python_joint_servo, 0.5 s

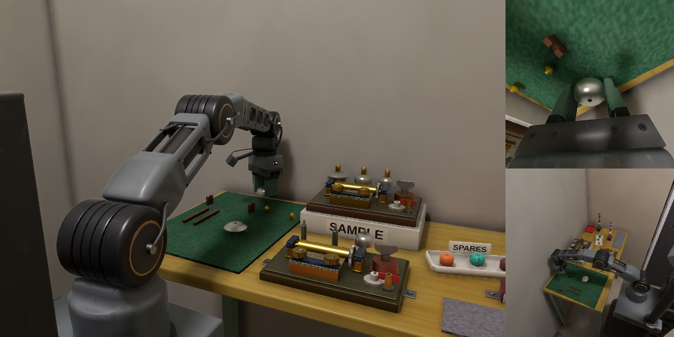R joints -6 57 48 0 75 34, 674 60 911, 0 0 -100, 48 88 0, 45. Torso joints 450. Base. Camera -324 -426 1261, 86 45 -25, 46 -89 -1
arm.servo_j([-0.098, 0.998, 0.840, -0.001, 1.301, 0.601])
arm.gripper.move(0.045)
torso.move(0.450)
base.move(0.000, 0.000, 0.000)

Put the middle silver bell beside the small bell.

arm.servo_j([0.016, 0.689, 1.249, 0.000, 1.203, 0.563])
arm.gripper.move(0.038)
